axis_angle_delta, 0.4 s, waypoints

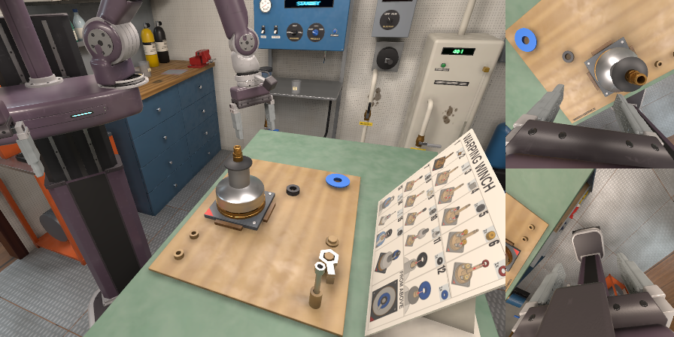R 343 -68 292, 0 0 -100, 0 -100 0, 94. L 286 469 223, 14 4 -99, -6 -100 -5, 88. Base. Camera 910 112 548, -74 41 -53, 50 87 -3

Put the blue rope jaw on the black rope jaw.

right position: 0.1 0.0 0.0
left position: 5.0 12.2 -7.3; rotation: 0.11 -0.74 0.66 18.3
base: 0.0 0.0 0.0
